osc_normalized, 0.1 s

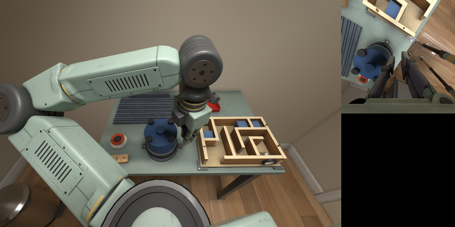R 437 -121 181, 0 -1 -100, -96 -29 0, 16. Base. Head -14 49. Camera 232 -19 543, 64 -16 -75, -24 -97 0

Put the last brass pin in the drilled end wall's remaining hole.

[0.029, 0.146, -0.009, 0.000, 0.000, 0.000, 0.73, 0.000, 0.000, 0.000, 0.000, 0.000]
